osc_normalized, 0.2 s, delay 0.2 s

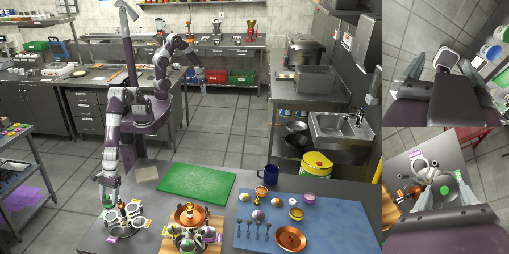R 78 -709 140, -6 -34 -94, -98 19 0, 61. L 318 387 234, 19 -10 -98, 32 -93 16, 94. Base. Camera 714 -1511 1041, -23 84 -50, 97 24 -5

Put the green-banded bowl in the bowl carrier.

[-0.011, -0.032, -0.093, -0.012, 0.002, 0.000, -0.09, 0.000, 0.000, 0.000, 0.000, 0.000, 0.000, -1.00, 0.000, 0.000, 0.000]
